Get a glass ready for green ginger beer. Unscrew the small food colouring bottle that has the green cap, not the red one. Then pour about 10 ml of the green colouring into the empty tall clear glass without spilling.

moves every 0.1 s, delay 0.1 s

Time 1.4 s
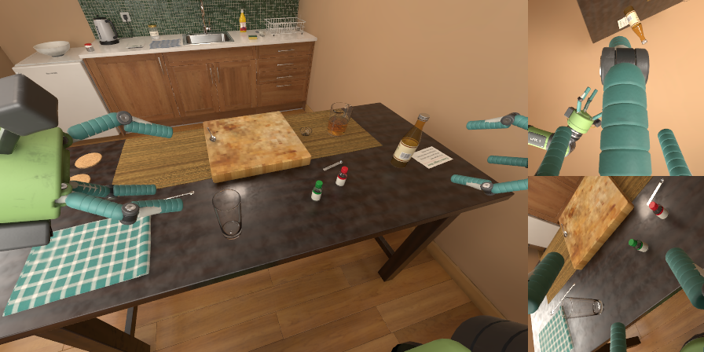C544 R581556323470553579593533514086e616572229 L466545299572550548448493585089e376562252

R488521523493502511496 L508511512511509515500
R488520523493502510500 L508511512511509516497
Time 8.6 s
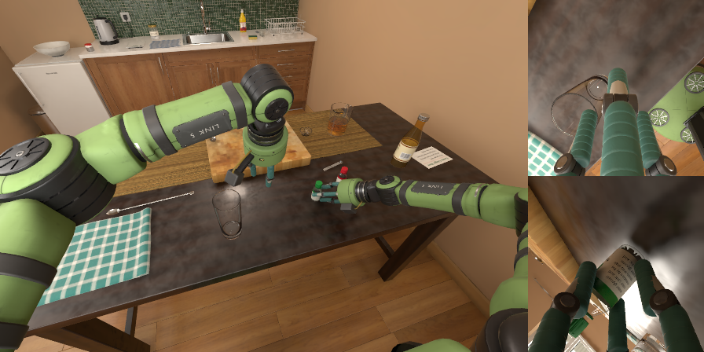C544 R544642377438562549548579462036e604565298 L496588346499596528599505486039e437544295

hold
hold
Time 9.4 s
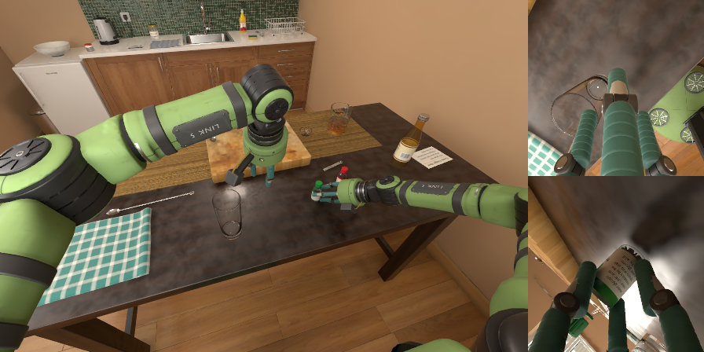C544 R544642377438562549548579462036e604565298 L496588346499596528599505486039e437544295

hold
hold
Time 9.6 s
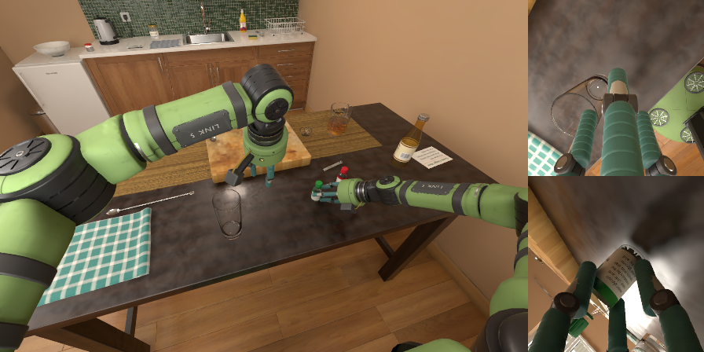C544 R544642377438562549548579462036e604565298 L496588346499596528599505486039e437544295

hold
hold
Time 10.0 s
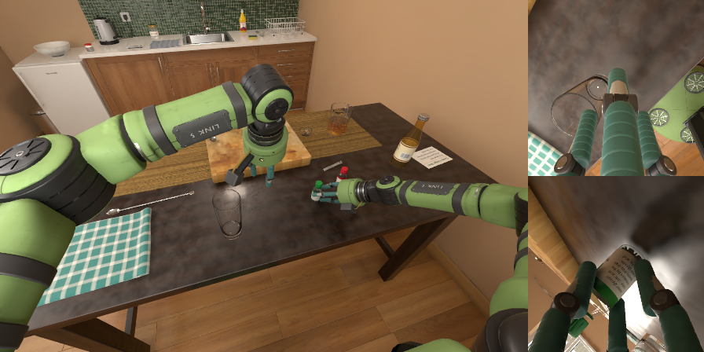C544 R544642377438562549548579462036e604565298 L496588346499596528599505486039e437544295

hold
hold
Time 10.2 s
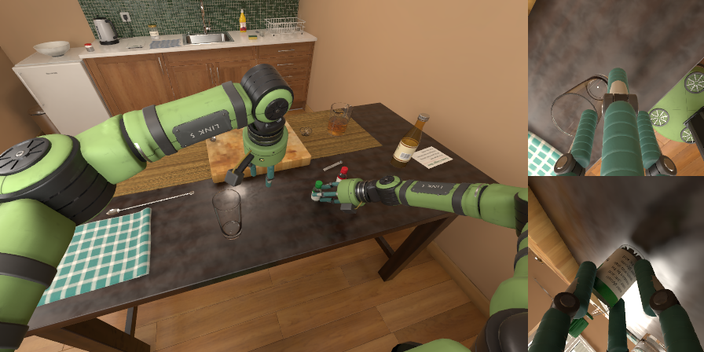C544 R544642377438562549548579462036e604565298 L496588346499596528599505486039e437544295

hold
hold
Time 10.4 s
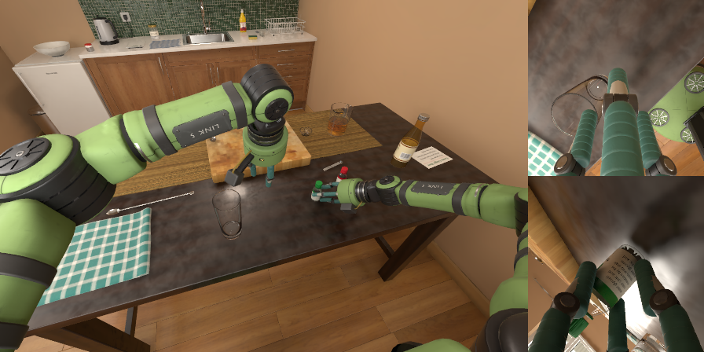C544 R544642377438562549548579462036e604565298 L496588346499596528599505486039e437544295

hold
hold
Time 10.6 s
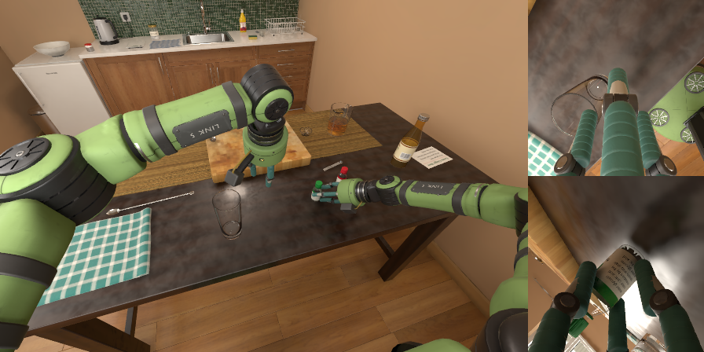C544 R544642377438562549548579462036e604565298 L496588346499596528599505486039e437544295

hold
hold
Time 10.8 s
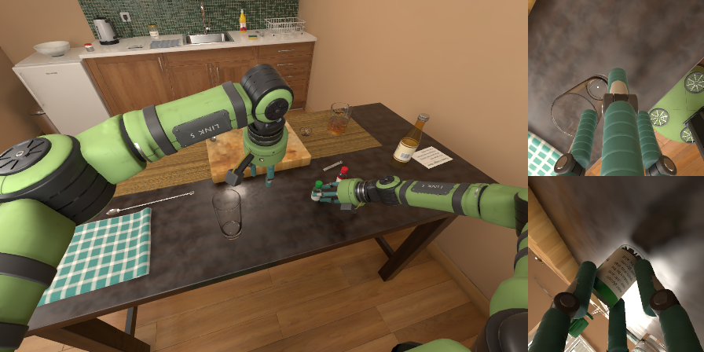C544 R544642377438562549548579462036e604565298 L496588346499596528599505486039e437544295

hold
hold
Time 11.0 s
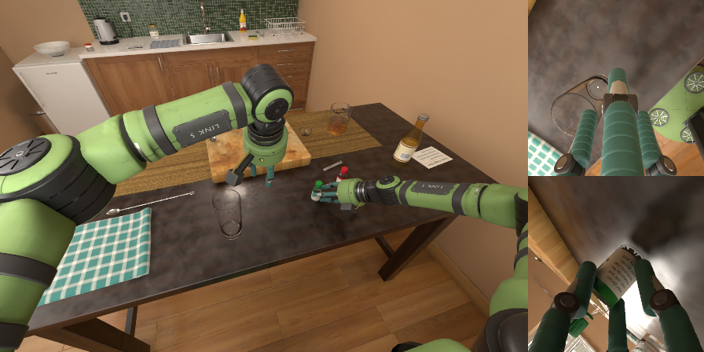C544 R544642377438562549548579462036e604565298 L496588346499596528599505486039e437544295

hold
hold
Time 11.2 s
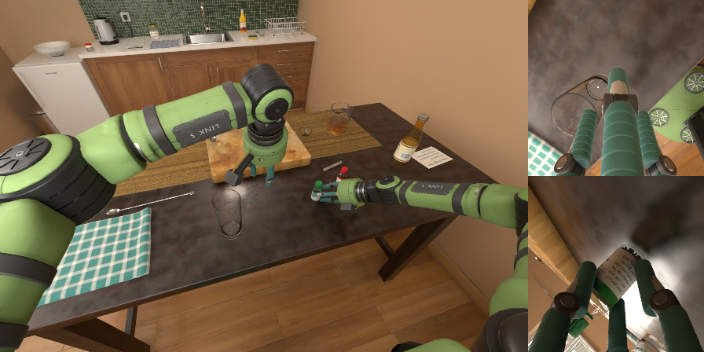C544 R544642377438562549548579462036e604565298 L496588346499596528599505486039e437544295

hold
hold
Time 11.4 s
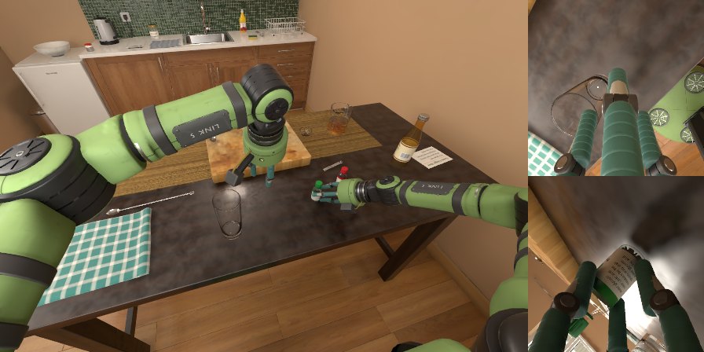C544 R544642377438562549548579462036e604565298 L496588346499596528599505486039e437544295

hold
hold
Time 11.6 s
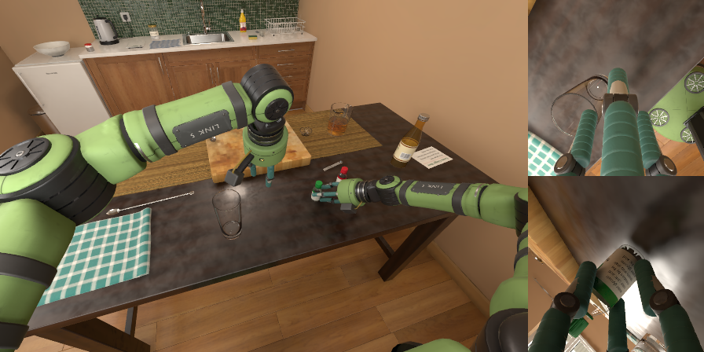C544 R544642377438562549548579462036e604565298 L496588346499596528599505486039e437544295

hold
hold
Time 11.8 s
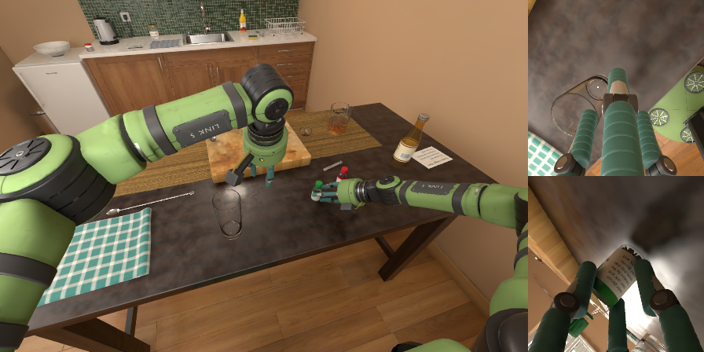C544 R544642377438562549548579462036e604565298 L496588346499596528599505486039e437544295

hold
R500497500 L500501501499501500500
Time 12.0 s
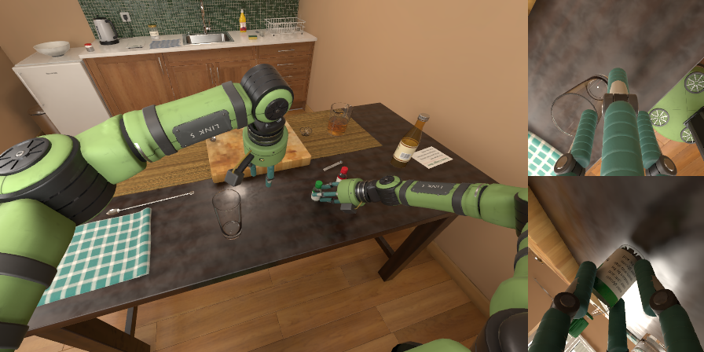C544 R544642377438562549548579462036e604565298 L496588346499596528599505486039e437544295

R499493500500499500500 L500503502499502501500
R495488499501497500500 L501506504500504502500
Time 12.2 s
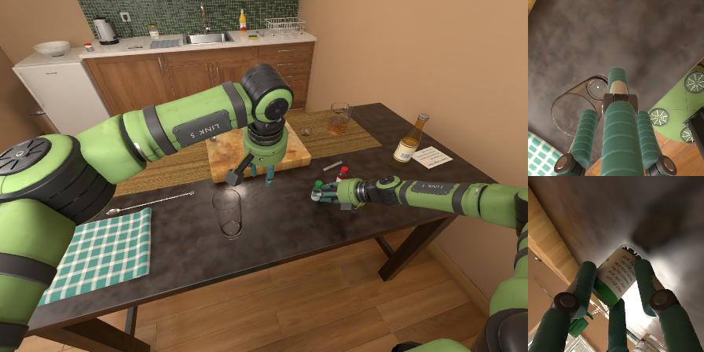C544 R544641377438562549548579462036e604565298 L496588346499596528599505485039e437544295

R489485497502495499500 L501509505500506502500
R479484493504491499500 L501512507500509502500
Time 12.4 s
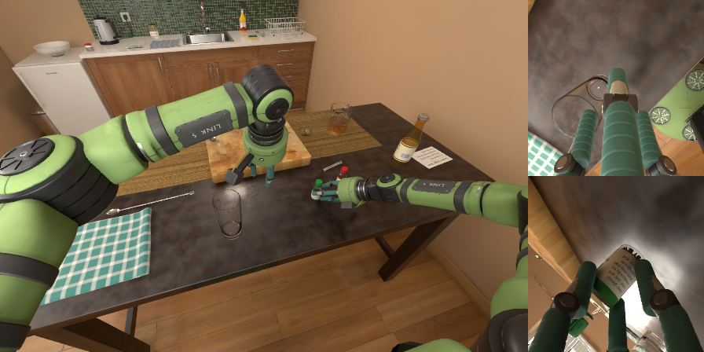C544 R544639377438561548549579463036e604564298 L496589346499596528598506483039e438545295

R471483490505488498500 L501514508500511503500
R462484487507484498500 L501516510500513504500
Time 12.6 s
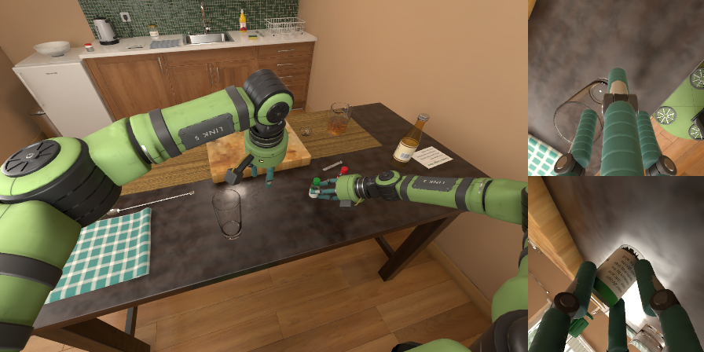C544 R540636376436561547551579467036e604562298 L496591348499596527597508478039e438546295

R457486485508482498500 L502517511500514504500
R455487484508480498500e489496513 L502519511500515504500
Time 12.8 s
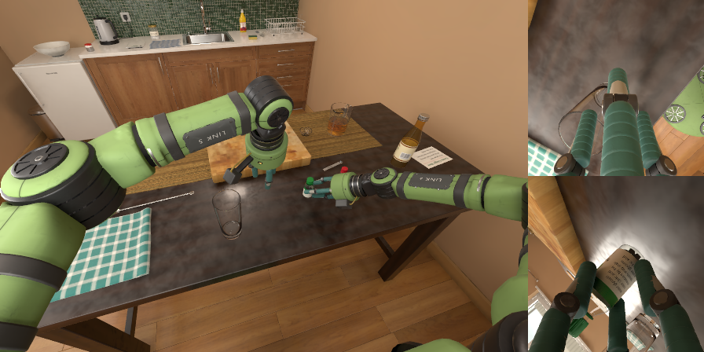C544 R534633374433560543555580475036e603561299 L497594349499596528595510470039e439547296

R455487484508480498500e487494515 L502519511500515504500
R455487485508481498500e486494515 L502517511500514504500
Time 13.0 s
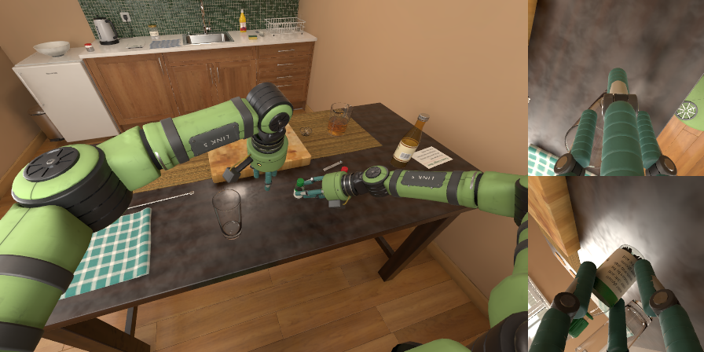C544 R525631370428559537559580487036e602560301 L497598352499596527591512461039e441548296

R456488484508481498500 L502516510500512504500
R460489486507483498500 L502513509501510503500
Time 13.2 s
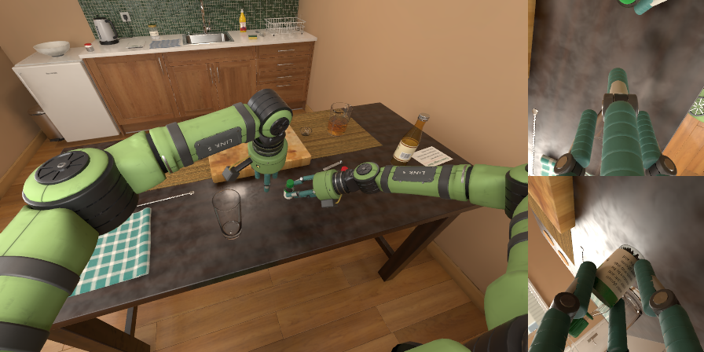C544 R517628367425558531561579499036e599559304 L497601354499596527587515452039e442550296

R466491488506485498500 L502511507501508502500
R475493491505489499500 L501507504500506501500
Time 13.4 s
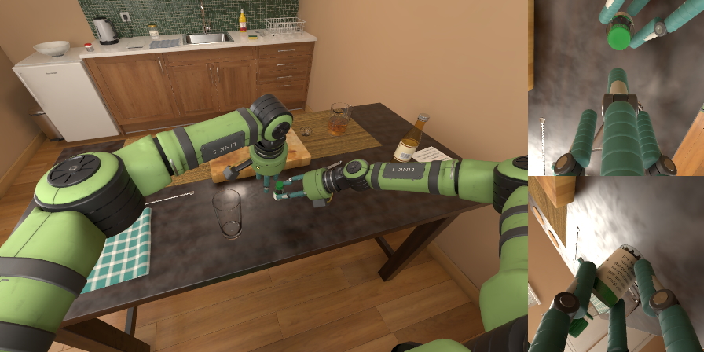C544 R509626364422558525561578510036e596558307 L498604355498596528583517446039e444551296

R484495494503493499500 L500505503500504501500
R492497497
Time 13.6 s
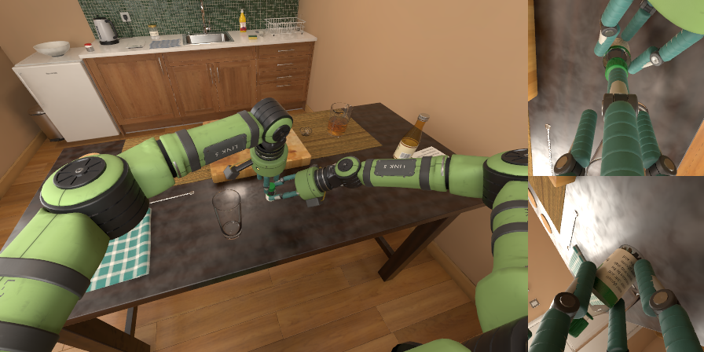C544 R503625363421558520561577518036e593558309 L498605356499596528580518443039e445552296

hold
hold
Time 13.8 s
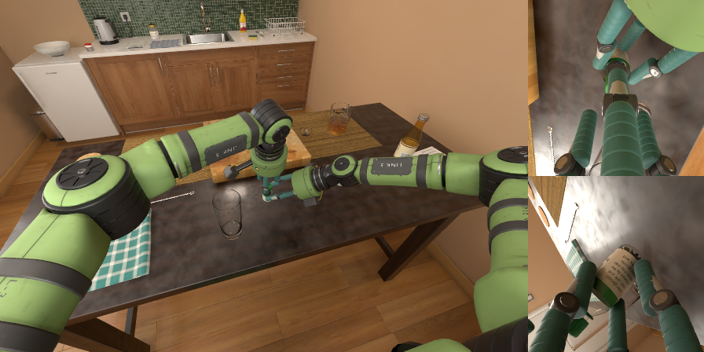C544 R501624362421558519561577520036e592557310 L498606357499596528579518441039e445552296

hold
L500502500500501500500
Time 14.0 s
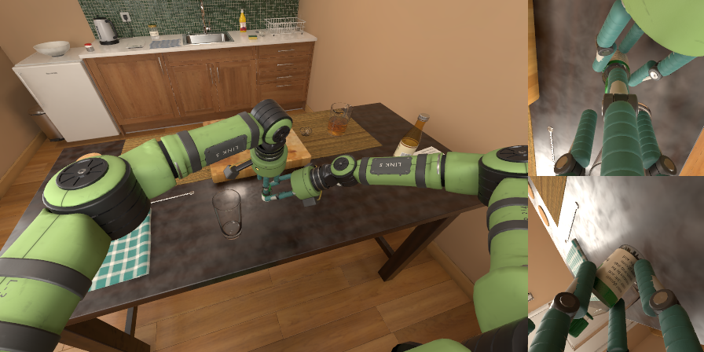C544 R501624362421558519561577520036e592557310 L498606357499596528579518441039e445552296

L500504501
L500508502500503501500
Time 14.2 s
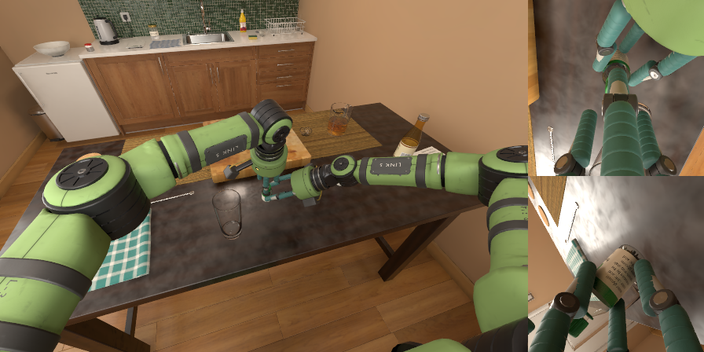C544 R501624362421558519561577520036e592557310 L498606357499596528579518441039e445552296

L500510503500504501500
L501512504499505501500
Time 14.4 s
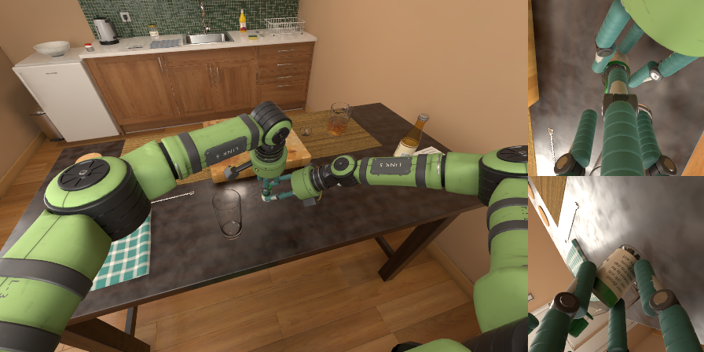C544 R501624362421558519561577520036e592557310 L498607357499596528578518440039e445553296

L500512504499504501500
L500510503500503501500
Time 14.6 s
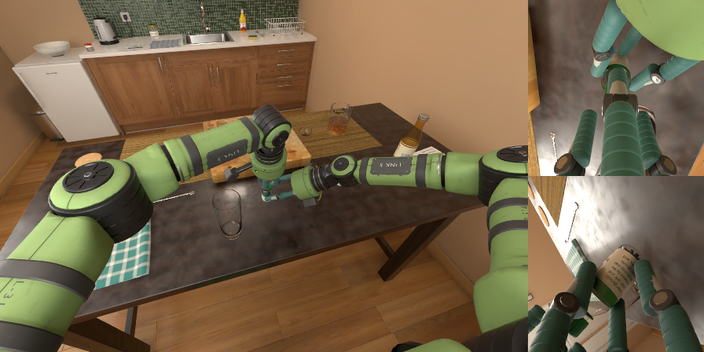C544 R501624362421558519561577520036e592557310 L498610358499596528576519437039e446554296

L500507501500502500500
L500503501500502500500
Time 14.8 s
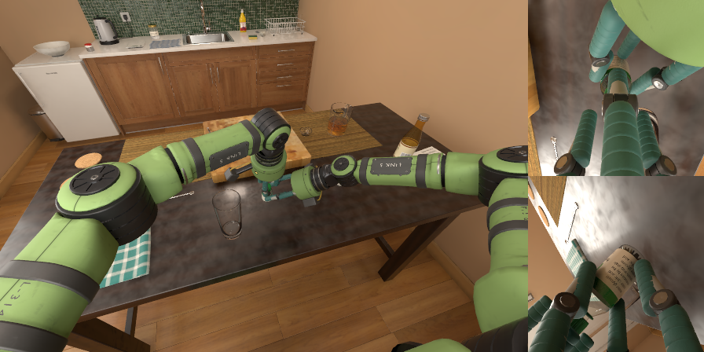C544 R501624362421558519561577520036e592557310 L498612359499596527574519436039e447555296

hold
hold
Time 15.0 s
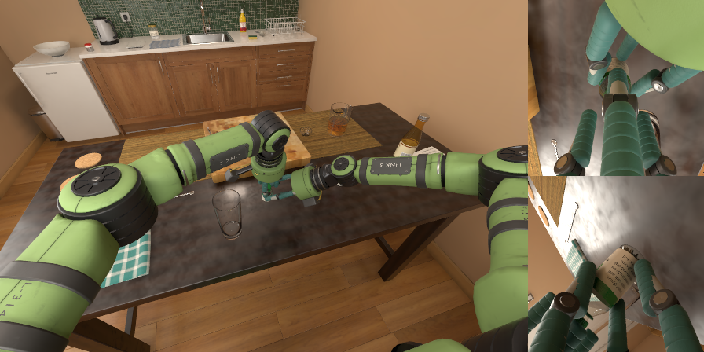C544 R501624362421558519561577520036e592557310 L498613359499596527573519435039e447556296

L500500500500500500473
hold
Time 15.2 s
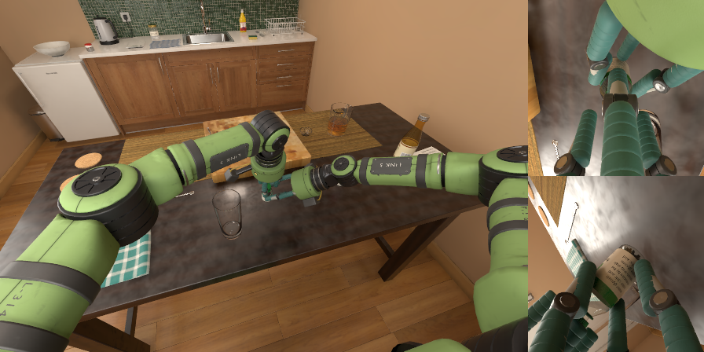C544 R501624362421558519561577520036e592557310 L498613359499596527573519434039e447556296

hold
hold
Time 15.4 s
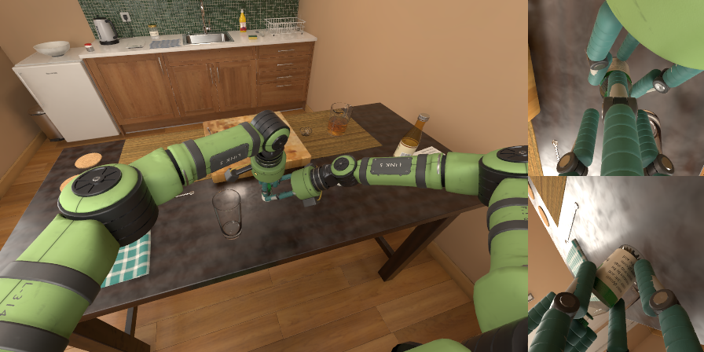C544 R501624362421558519561577520036e592557310 L498613359499596527573519434027e447556296

hold
hold
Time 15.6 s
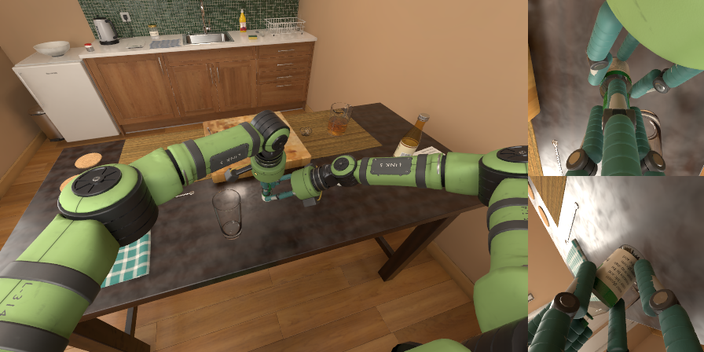C544 R501624362421558519561577520036e592558310 L498613359499596527573519434020e447556296

L500500500500498500500
L500500500500490498500
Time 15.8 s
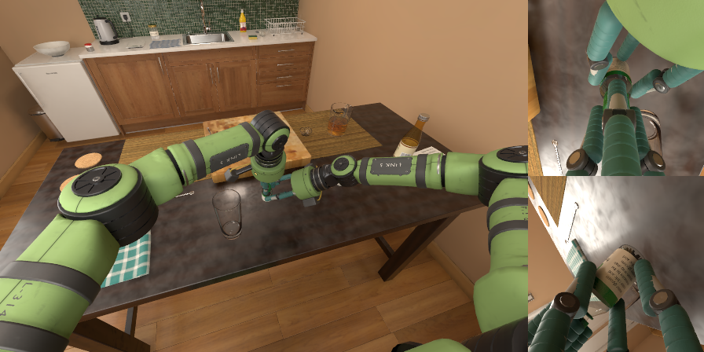C544 R501624362421558519561577520036e592557310 L498613359499596527573519434020e447556296

R500500500500502501500 L500500500501480495500
R500500500500505502500 L500500500501467490500
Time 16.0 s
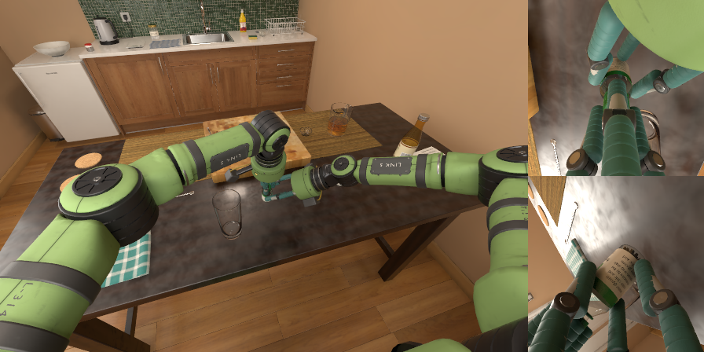C544 R501624362421558518561577520036e592558310 L498613359499596527575518437020e447556296

R500500499500507502500 L500500500501457487500
R501500499500508502500 L500500500500449485500
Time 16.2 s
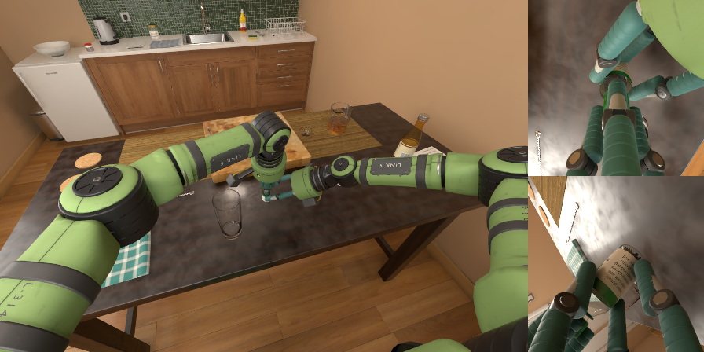C544 R501624362421558520561577519036e593558310 L498613359499596527587515452020e447556296

R500500499500507502500 L500500500500445484500
R500501499500507502500 L500500500500443484500e500507499
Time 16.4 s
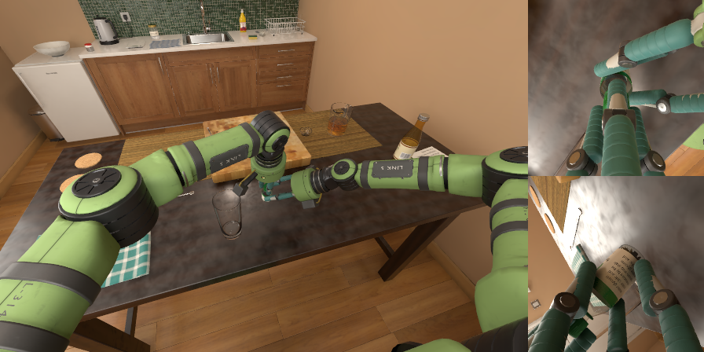C544 R501624362421557524561578516036e593557309 L498613359499596527598506482020e447557296

R500501499500507502500 L500500500501442484500
R500501499500507502500 L500500500501442484500
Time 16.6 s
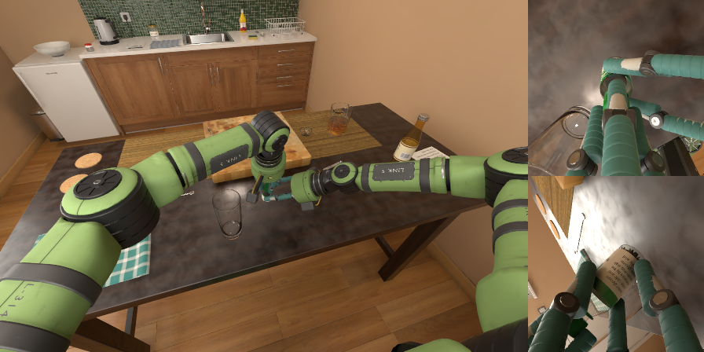C544 R501624362422556528560579513036e594557309 L498613359499596527598495519020e447558296

R500501499500507502500 L500500500501442484500
R500501499500507502500 L500500500500442484500
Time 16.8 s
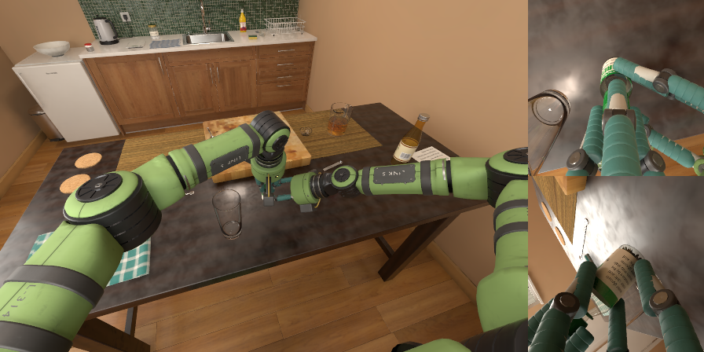C544 R501625361422554531560579510036e594557309 L498613359499596527583485554020e447559296

R500501499500507502500 L500500500500442483500
R500500499500507502500 L500500500501442483500e501509500
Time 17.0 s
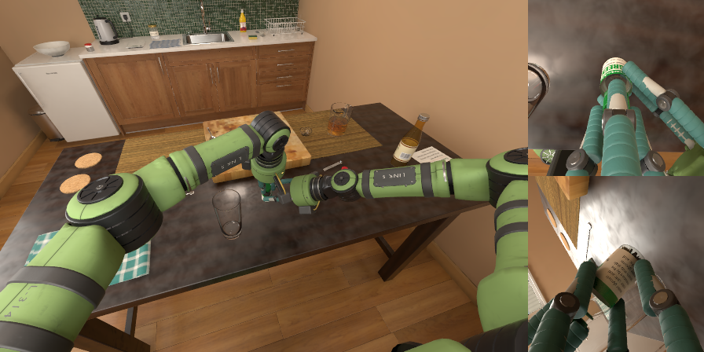C544 R501625361423553535559580507036e595557308 L498613359499596527555478580020e447560296

R500501499500507502500 L500500500501442484500
R500501499500507502500 L499500500500442484500
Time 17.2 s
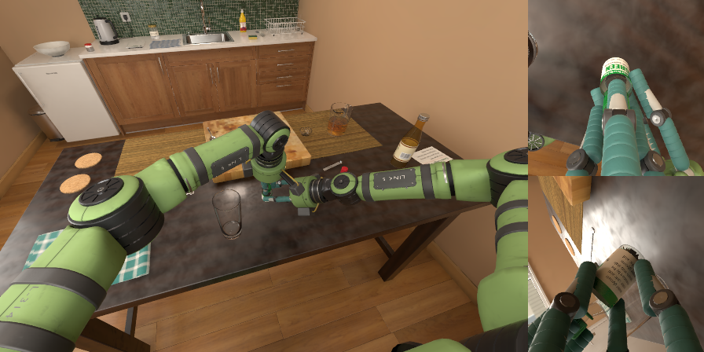C544 R501625361424552539558581505036e595556308 L498613359500596527519473594020e447561295

R500501499500507502500 L500500500500442484500
R500501499501507502500 L500500500500442484500
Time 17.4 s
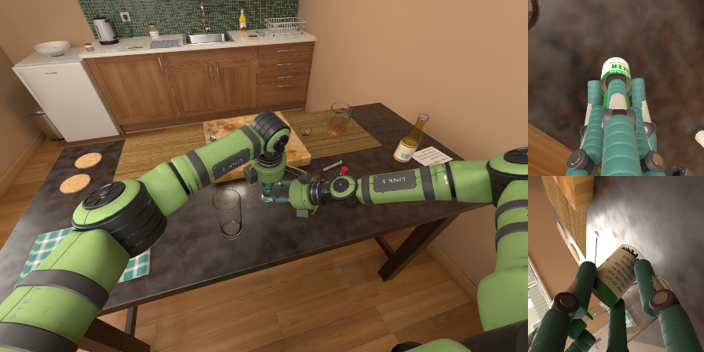C544 R501625361425551542557582502036e595557308 L498613359499596527480473594020e448563295

R500500500501507502500 L500499500501442484500
R500500499501507502500 L500500500501443484500
